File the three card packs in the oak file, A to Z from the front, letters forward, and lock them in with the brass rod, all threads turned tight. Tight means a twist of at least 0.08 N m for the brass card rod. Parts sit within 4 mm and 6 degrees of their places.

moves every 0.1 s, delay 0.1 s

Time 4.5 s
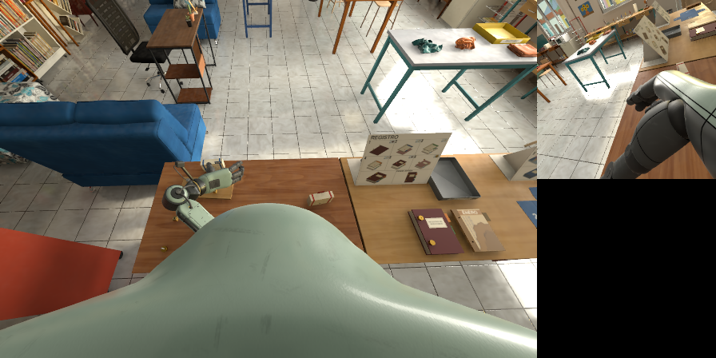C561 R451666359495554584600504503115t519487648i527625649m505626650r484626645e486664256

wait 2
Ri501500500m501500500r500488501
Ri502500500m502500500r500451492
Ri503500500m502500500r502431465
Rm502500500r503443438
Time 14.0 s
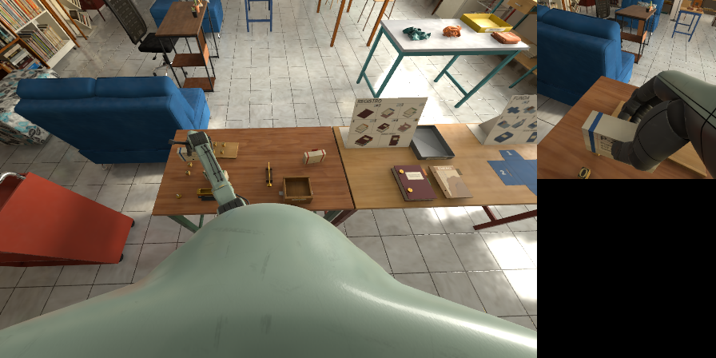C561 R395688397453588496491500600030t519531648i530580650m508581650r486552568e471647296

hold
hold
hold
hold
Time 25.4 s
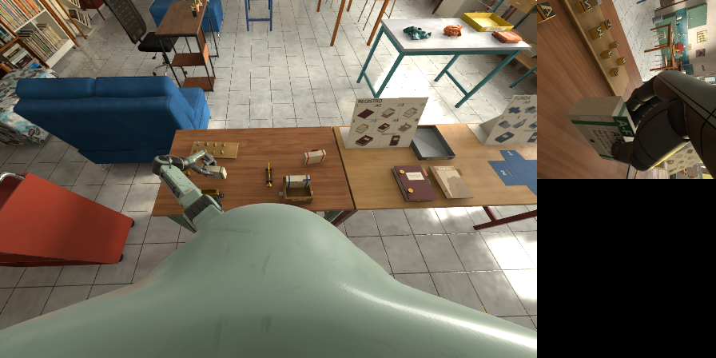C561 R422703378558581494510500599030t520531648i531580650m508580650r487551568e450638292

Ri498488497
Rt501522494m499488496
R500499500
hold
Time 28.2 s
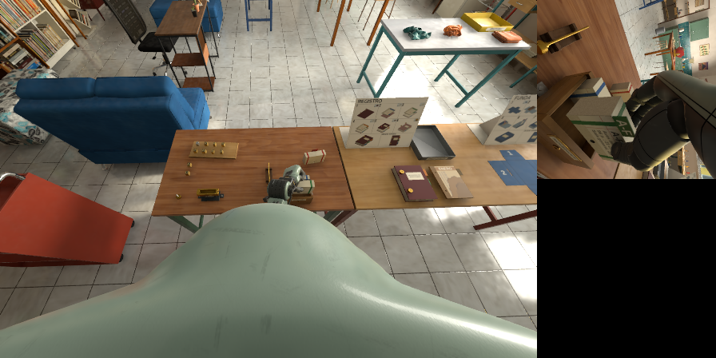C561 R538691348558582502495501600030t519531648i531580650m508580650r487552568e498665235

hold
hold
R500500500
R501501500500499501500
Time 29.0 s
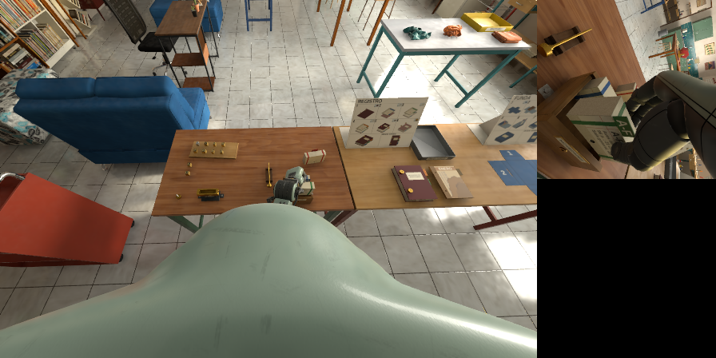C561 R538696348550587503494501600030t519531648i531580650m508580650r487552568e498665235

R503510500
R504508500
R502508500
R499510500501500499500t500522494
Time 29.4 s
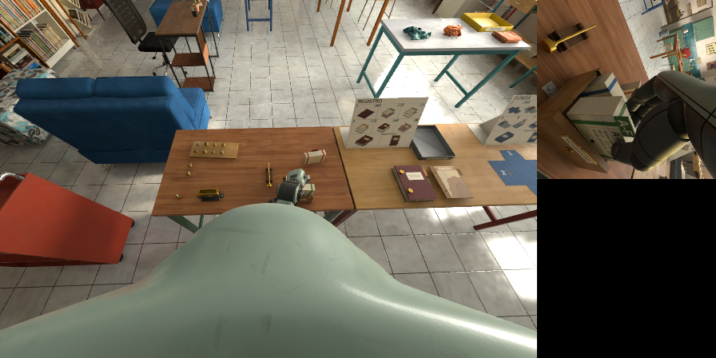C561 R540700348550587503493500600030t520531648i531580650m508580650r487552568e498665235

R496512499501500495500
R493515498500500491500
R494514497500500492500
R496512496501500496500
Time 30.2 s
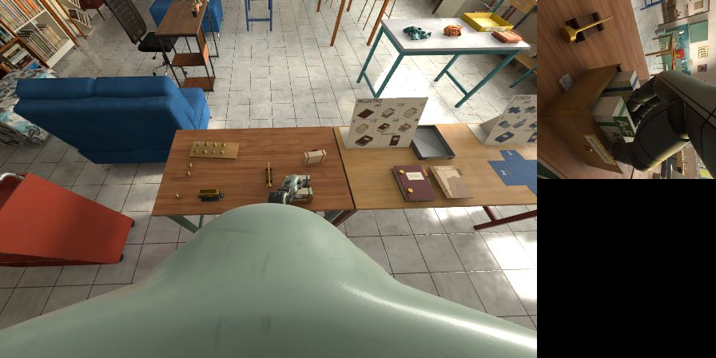C561 R538709347560580504494500600030t519531648i530580650m508580650r487552568e498664229

hold
Rt500517496i499492498m499491497
Rt500506499i500497499m500497499
R500499500t500499500i500501500m501500500
Rm500501500
R500499500i500501500
R500498500t500499500m500501500
R500494500t500497500i500503500m500503500
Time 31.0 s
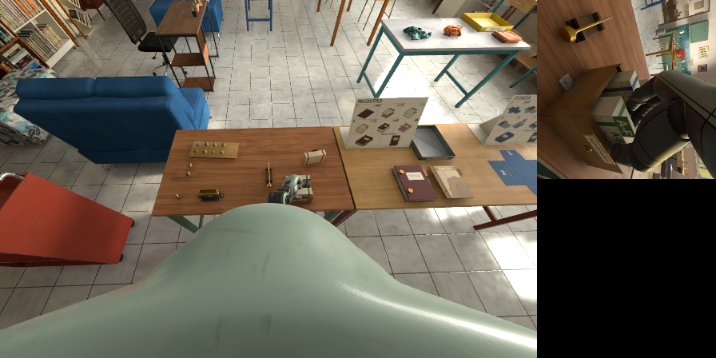C561 R538708347559580503494500600034t519529649i531582650m508582651r487552568e498664229

R500490500t500493500i500506500m500508499r500499503
R500485500t500491500i500509500m500509499r500499506
R501480502t500490500i500510499m500510499r500499506
R506473513500499500500t500494500i500507500m500507500r500499506
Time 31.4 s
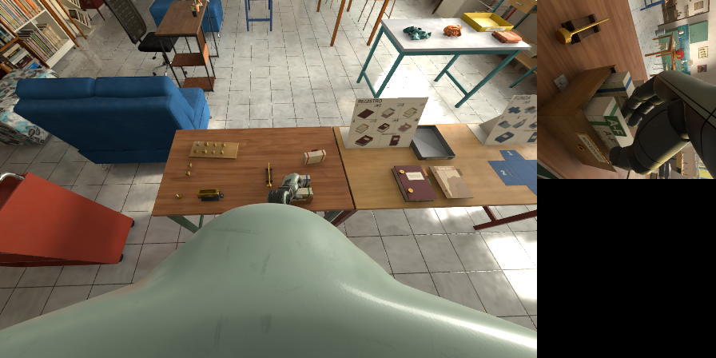C561 R538704347559580504494500600047t519522649i531588650m508589650r487551571e498664230

R512467527500498501500i500504500r500498505
R518471542499498501500r500498505
R523480554499497500500
R526491559500497500500
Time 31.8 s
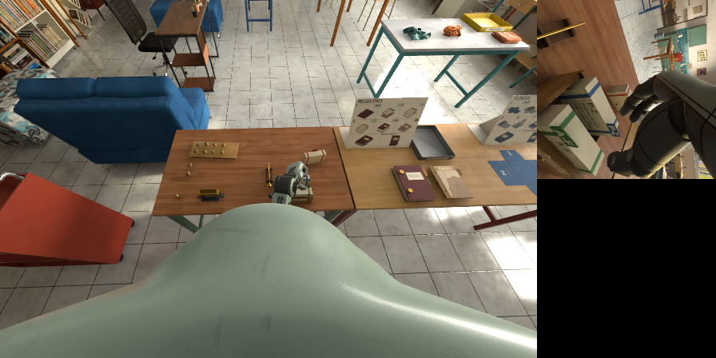C561 R544691361559581505491500600060t519516649i531596650m508596650r487548579e501665251

R526499559501497500500
R525506558501496500500
R524511555501496500500
R521516550501497500500
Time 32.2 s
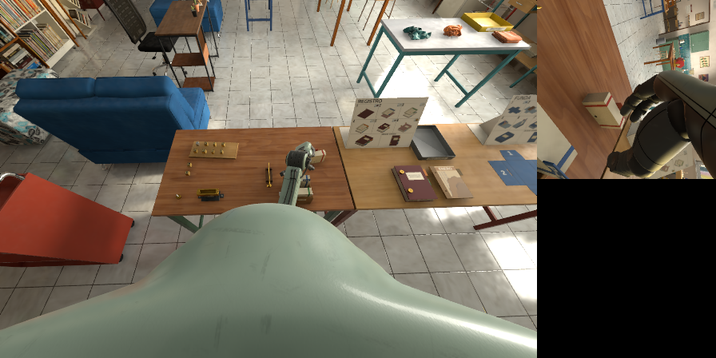C561 R555691387558581507486501599060t519516649i531596650m508596650r487548580e509660275

R519519545501497501500
R516522540501497501500
R513525534502497500500
R511527526
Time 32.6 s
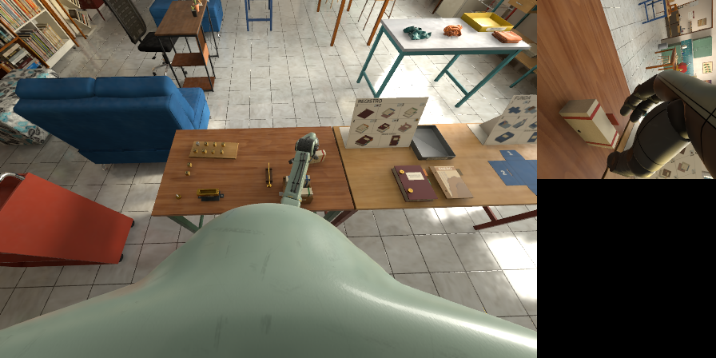C561 R563700406557581509482501598060t519516649i531596650m508596650r487548580e514653291

R506518514
R501506504501499500500
hold
hold
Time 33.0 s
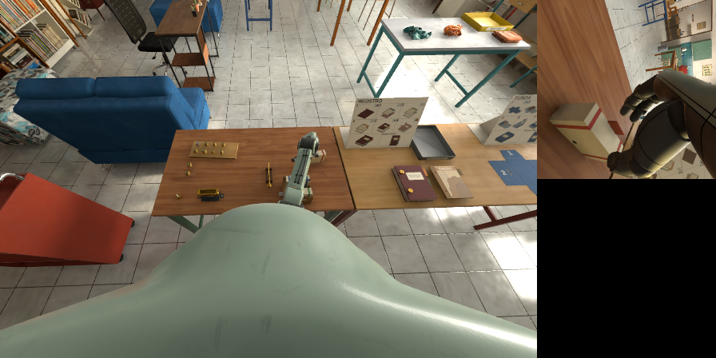C561 R565705412558581511481501598060t519516649i531596650m508596650r487548580e516650295

hold
hold
R500502501
hold
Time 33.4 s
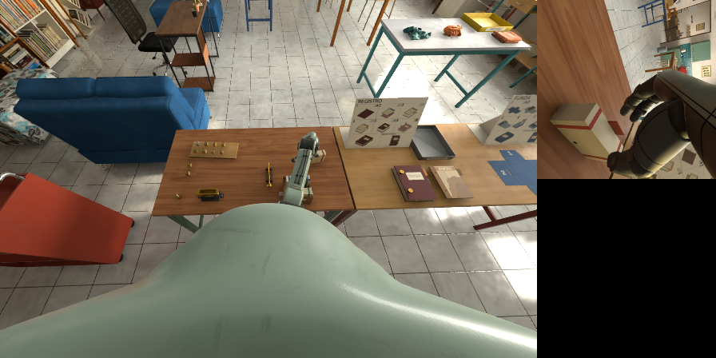C561 R565705412557581511481500598060t519516649i531596650m508596650r487548580e516651295

hold
hold
R503512499t501504500i500496500m500496500
R506524499t501508500i500493500m500493500
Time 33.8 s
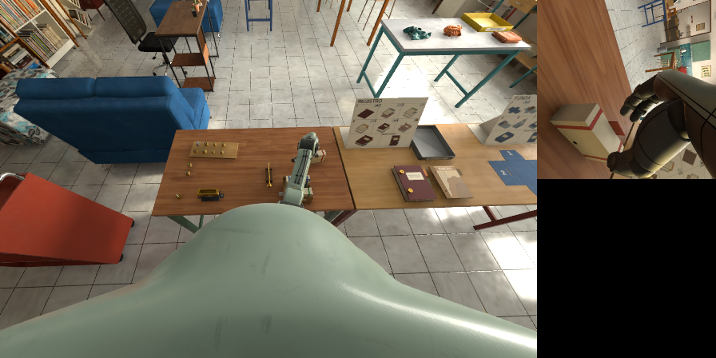C561 R566708412558581511481500598059t519517649i531595650m508595650r487548580e516650295

R506527499t500510500i500490500m500490500
R503522500t500511500i500490500m500490500
R500514499t500510500i500489500m500489500
Rt500508500i500494500m500495500
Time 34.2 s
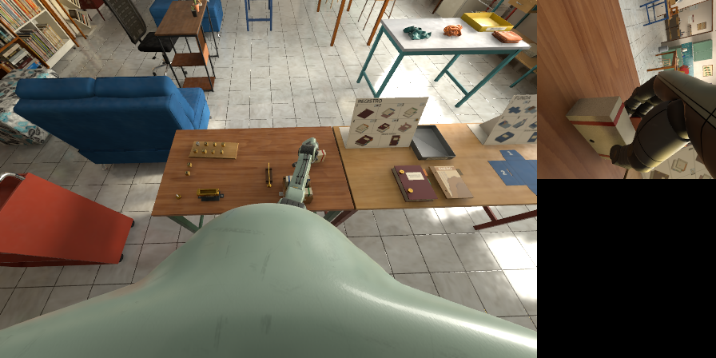C561 R567717412558581511481500598034t520530649i531583650m508583650r487548580e517649297

Rt500498500i500499500m500499500
Rt501510497i499494498m499495497r500500498
Rt502522493i498488496m499489495r500500496
Rt503530490i498485495m499486494
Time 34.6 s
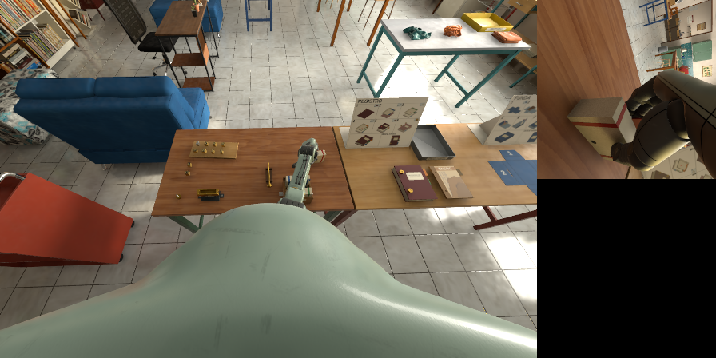C561 R567717412558581511481500598031t519530648i531581650m508581649r487548578e517649297

Rr500500496
Rt503529491i498484496m500485495r500500497
R500498501r500500497
R500496501r500501497
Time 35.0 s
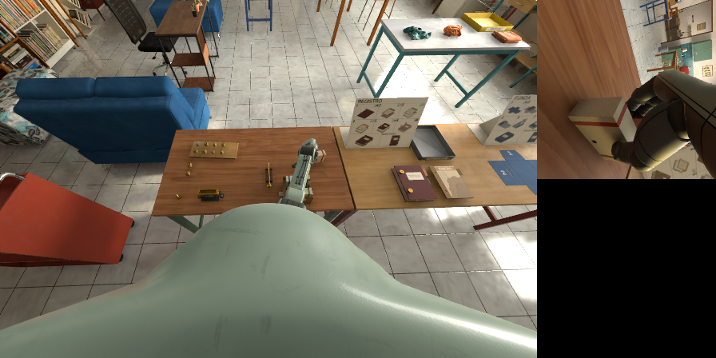C561 R567717412557581511481500598029t519531648i530580650m509580649r487548573e518649297

R500493500
R500489499t503528491i499485496m499487495r500501497
R500486500
R500485500t503527492i498486496r500501497
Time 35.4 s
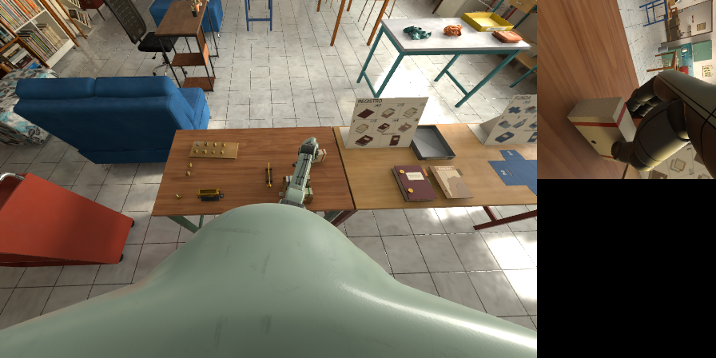C561 R567713412557581511481500598029t519531648i531580650m509580649r487550570e517650296

R500490500t503526492
Ri498487496m499488496r500502499
Rt502525493
hold
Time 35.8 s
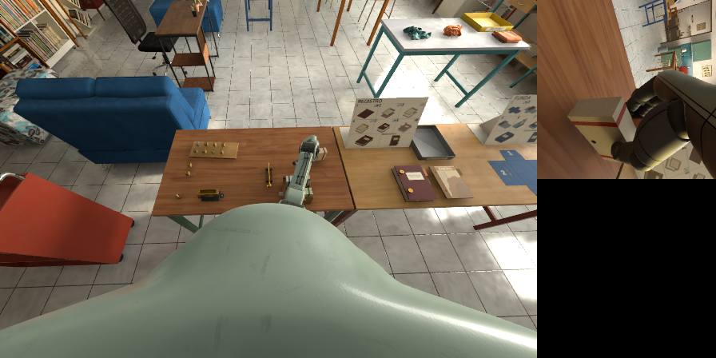C561 R567711412557581511481500598030t520531648i531580650m508580650r487551568e517650295

hold
hold
R500498500
hold
R499498500
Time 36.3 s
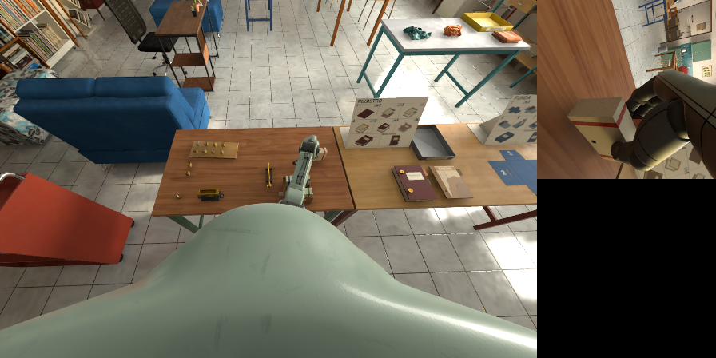C561 R567711412557581511481500598030t520531648i531580650m508580650r487552568e517650296

hold
R500499499
R500499499t502524493i499488497m499489496
R503499493500497500500
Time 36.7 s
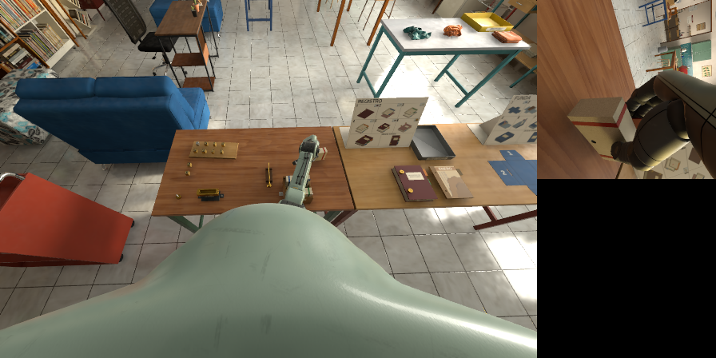C561 R567711412557581511481500598030t520531648i531580650m508580650r487552568e517650295

R509499481500492500500
R514498473500489500500
R514498471500487500500
R514498472500485500500
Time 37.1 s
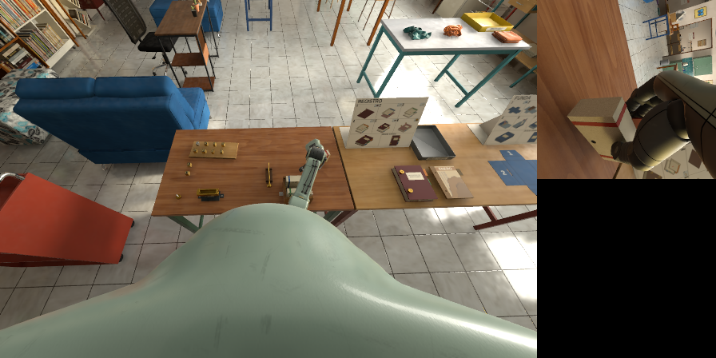C561 R572710402555581520466500594030t520531648i531580650m508580650r487552568e519655286

R514499473500483500500
R515498473500482500500
R515498471500481500500
R517499468500479500500
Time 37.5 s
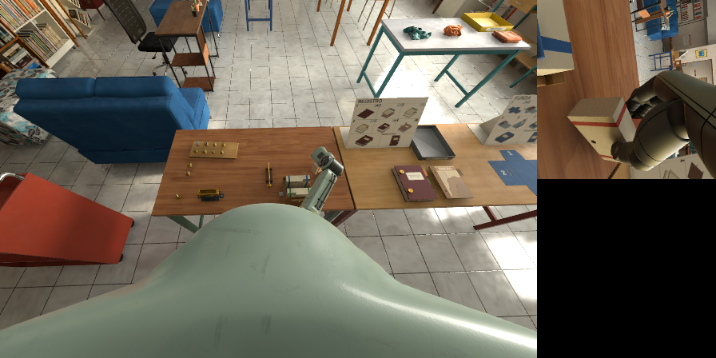C561 R578710391548580535442500581030t520531648i531580650m508580650r487552568e523657278

R519500466500478500500
R521502462499476501500
R523504458499474501500
R523507459500477500500
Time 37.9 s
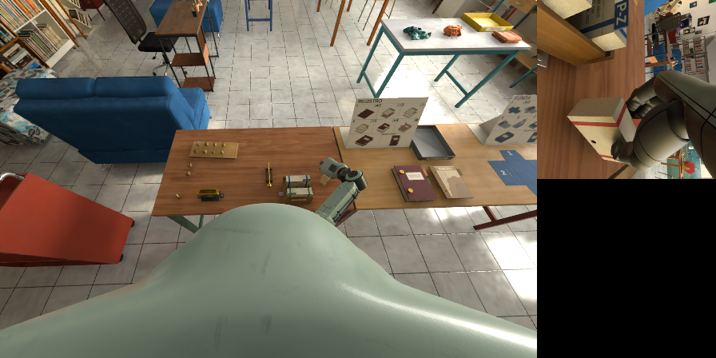C561 R585710377535580548419500559030t520531648i531580650m508580650r487552568e529656275

R521510462499483500500
R514511473499490501500
R506512487499496500500
R501510497499499500500
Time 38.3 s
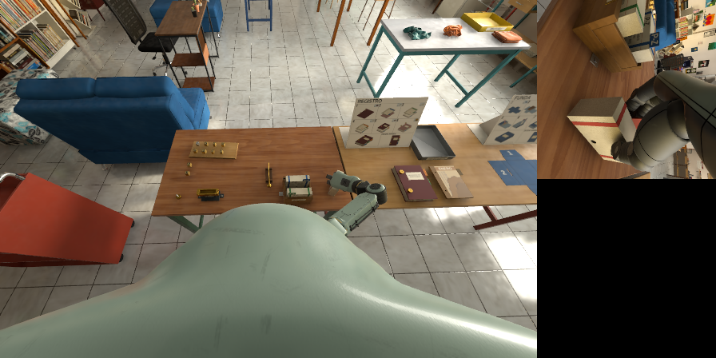C561 R592716364524580555408500540030t520531648i531580650m508580650r487552568e540652274

R499507500
R500503500
hold
Ri498487496
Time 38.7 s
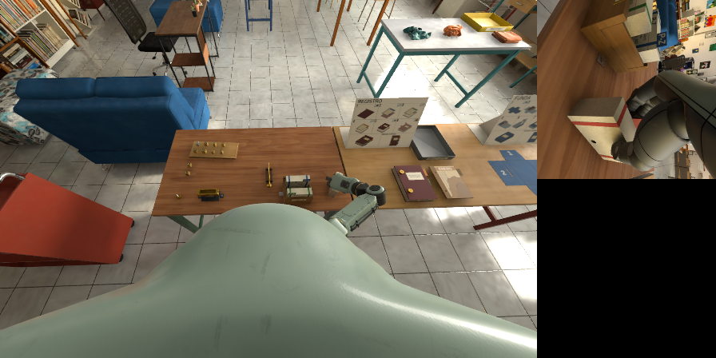C561 R593717364524580555408500539030t520531648i531580650m508580650r487552568e541652274

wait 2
Rt501513497i499493498m500494498
R500500500t501500500i501500500m500499500
Rt500499500i500501500m500501500
R500499500
Rt500500499i500501500m500501500
R500498500i500501500m500501500
R500494500t500496500i500505500m500505500r500500501
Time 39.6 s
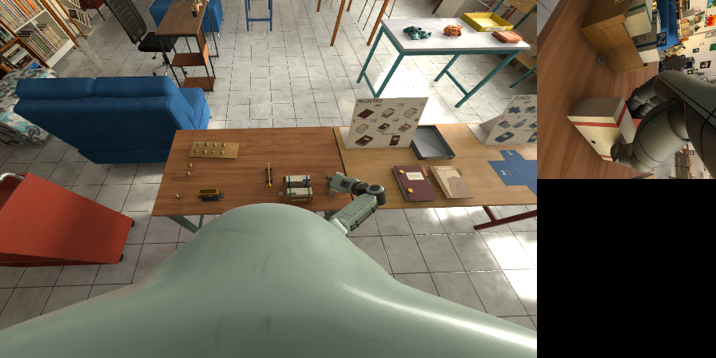C561 R592717364524580555408500540035t520529648i531583650m508583650r487552568e541652274

R500490500t500491501i500508500m500508500r500498505
R499486500t500489501i500510500m500510500r500497508
R499482500499502501500t500491501i500509500m500509500r500497508
R500480501498512506500t500496500r500499506
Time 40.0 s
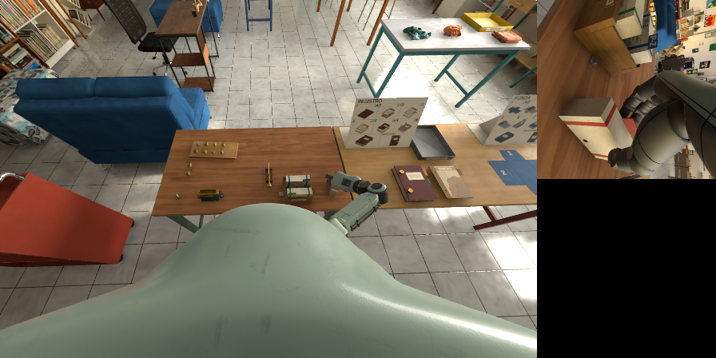C561 R592712364524580555408500540054t519519649i531592650m508592650r487549574e540652274

R500481502496523510500
R500484503495529512500r500500502
R499487503495531513500
R500491503495530513500
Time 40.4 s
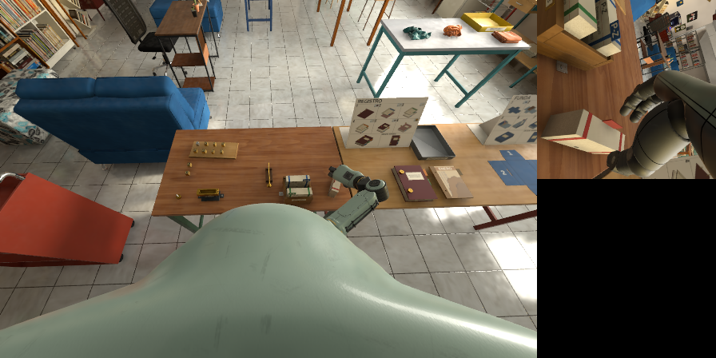C561 R593704364528589537433490574060t519517649i531596650m508596650r487548579e533656271

R501493503496530513500
R501495502496530513500
R501496502496529512500
R501496503495528512500
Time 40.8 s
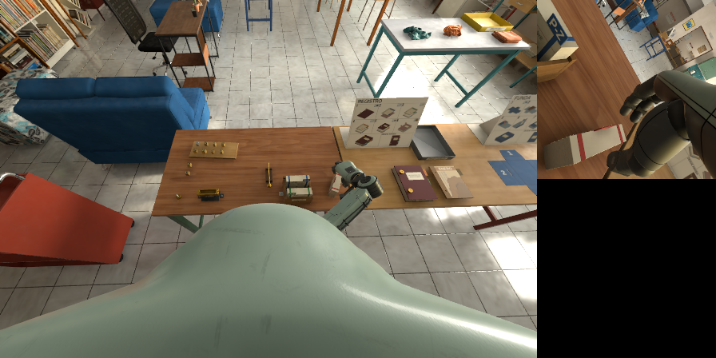C561 R593702364522596519475487596060t519517649i531596650m508596650r487548579e528658269

R501497502495528512500
R502498502496529512500
R502499502496529512500
R502498502496529511500
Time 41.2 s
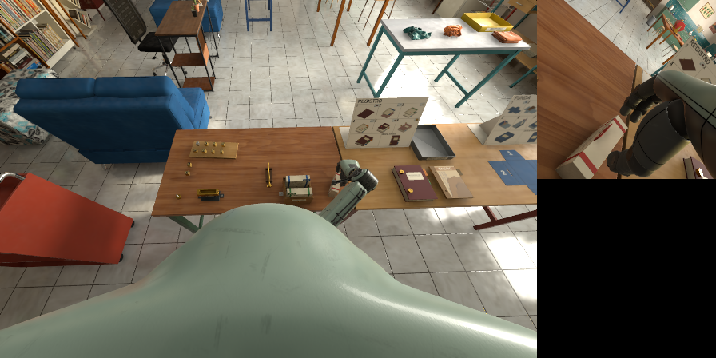C561 R593701365507600505521494598060t519517649i531596650m508596650r487548579e527658271

R501499501497529509500
R500500501498530505500
R500500501499531501500
R500501500500530499500
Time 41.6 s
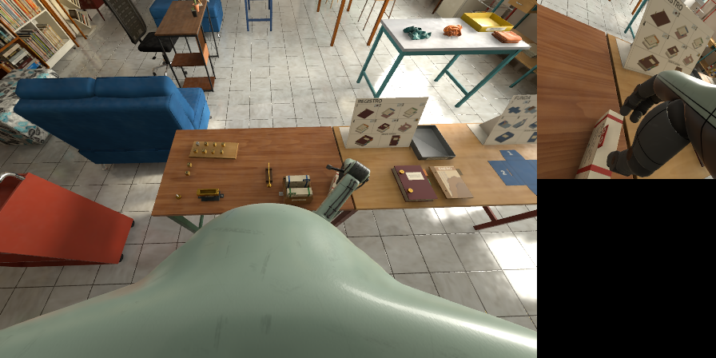C561 R593701365499600500558500582060t519517649i531596650m508596650r487548579e525658273

R499501500500530499500
R500501500500531500500
R500501501499532500500
R500502501499532500500
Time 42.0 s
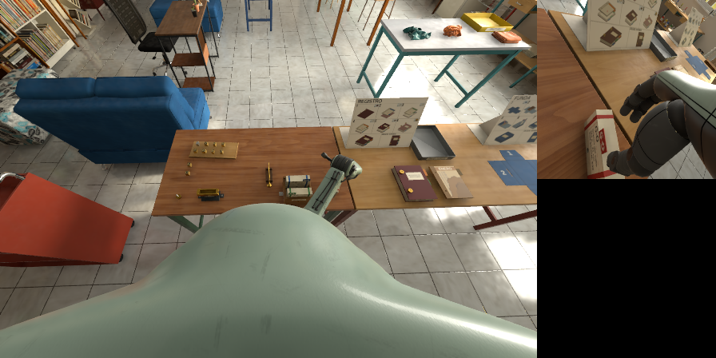C561 R594701365499600501589500546060t519517649i531596650m508596650r487548579e521658275

R500503501499533500500
R500502501499534500500
R500502501499534500500
R500502501499534500500
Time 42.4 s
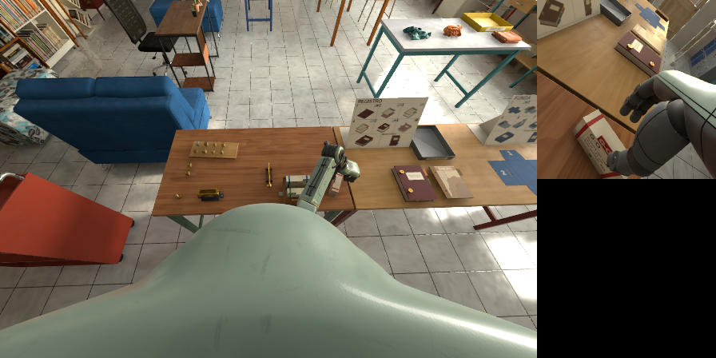C561 R594702365500600501600501496060t519517649i531596650m508596650r487548579e522655284

R500502501499531500500
R500501501499519500500
hold
hold
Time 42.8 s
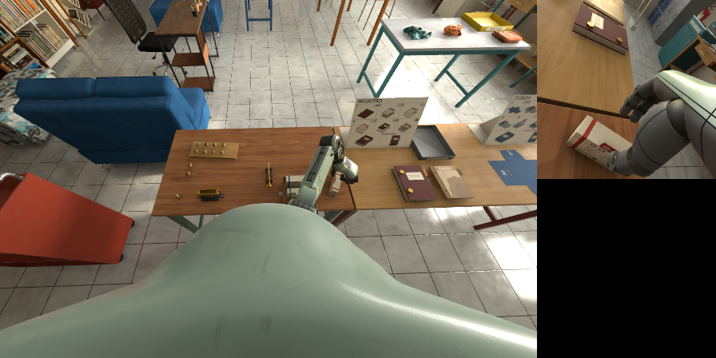C561 R594703365500600501592500461060t519517649i531596650m508596650r487548579e525648296

hold
hold
hold
R500501500
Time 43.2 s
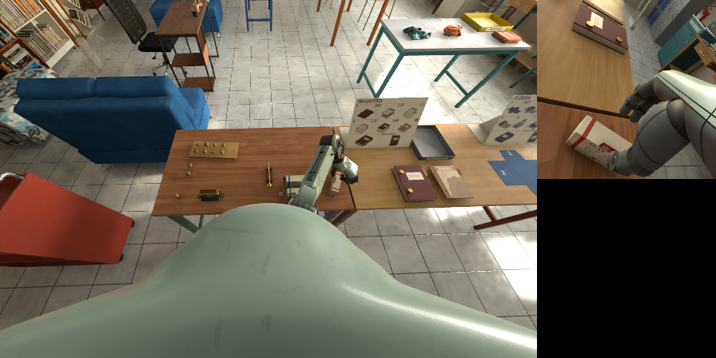C561 R594703365500600500592500461060t519517649i531596650m508596650r487548579e525648296

R500501500
hold
hold
R499511501500501500500t500502500i500498500m500498500
R499522502t500505500i500494500m500494500
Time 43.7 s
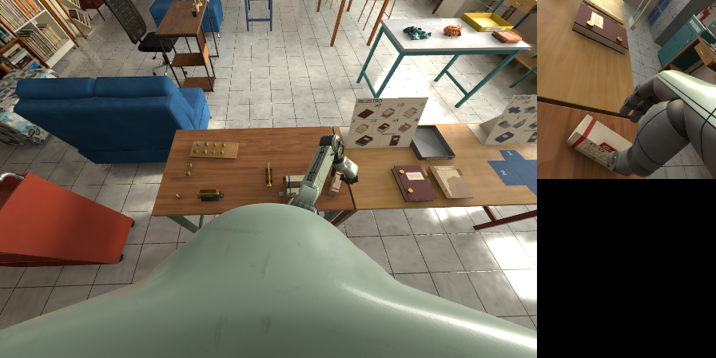C561 R594704366500600501592500461060t519517649i531596650m508596650r487548579e526648296

R499524501t500509500i500491500m500491500
R499520501t500511500i500490500m500490500
R499512500t500511500i500489500m500490500
Rt500509500i500494500m500494500
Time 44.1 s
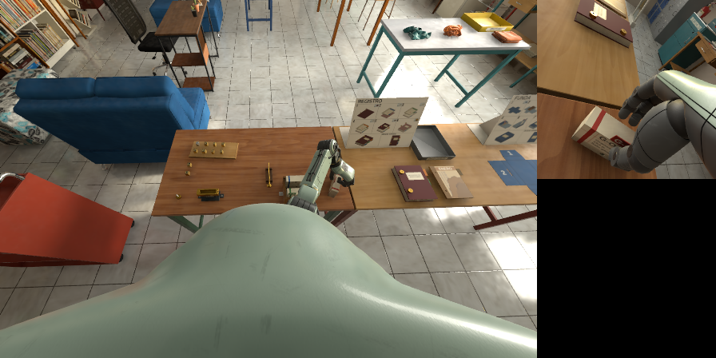C561 R593714366500600500592500460039t520527649i531585650m508585650r487548579e526647297

R500500500t500503500i500499500m500499500
Rt500504499i499495499m500496499
Rt501516495i498489497m500490496r500501497
Rt503527491i498483495m499485494r500500496
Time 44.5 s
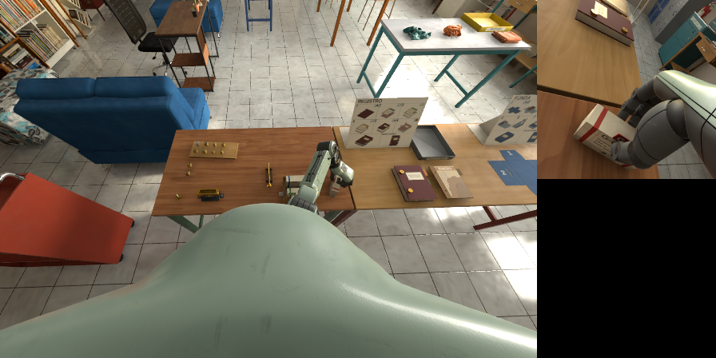C561 R593714366500600500592500461032t519531649i531582650m508582650r487548579e526647297

Rt503530490i498484495m499485494
R500499500t503530490i498483495m499485494r500500497
R500498500r500500497
R500496500r500500497
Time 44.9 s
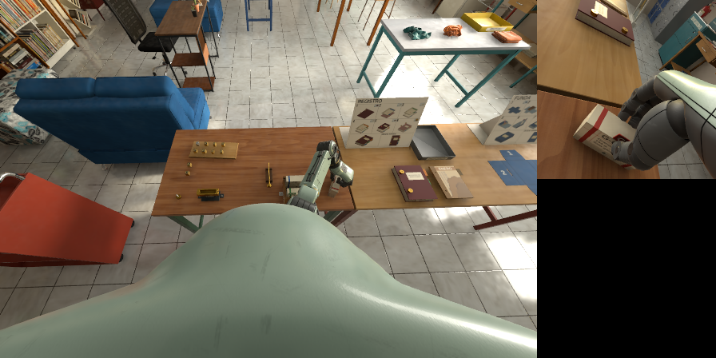C561 R593714366500600500592500461029t519532648i531580650m508581649r487549574e526647297

R500492500r500501497
R500488500t503529491m499485495r500501497
R500481500t503528491i498484496m499486495r500501497
R500475499t503527491i498485496r500501497
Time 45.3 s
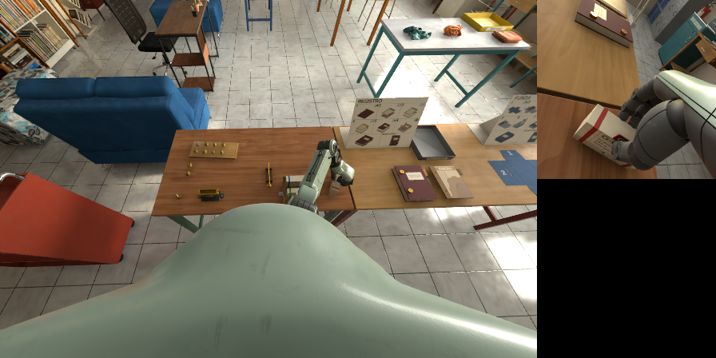C561 R593710366500600500592500461029t519532648i531580650m508581650r487550570e525647296

R500472500t503525492m500487495
R500474500t502524493i499486496m500488496r500502498
R500484500t502523493i499487496m500489496
R500494500t502522494
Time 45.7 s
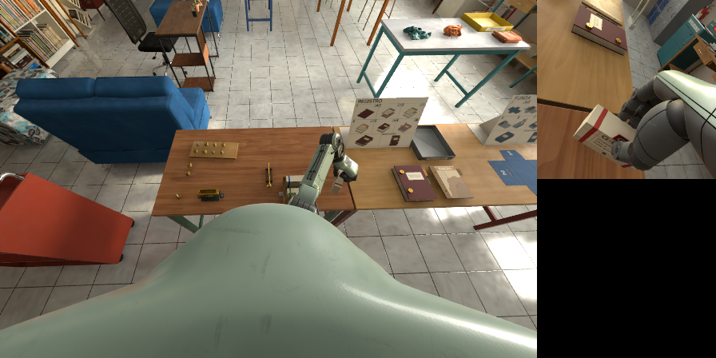C561 R593700366500600501592500461030t519532648i531580650m508581650r487551568e525647297

Rt502521494i498488497
hold
hold
Rt502523494i498487497
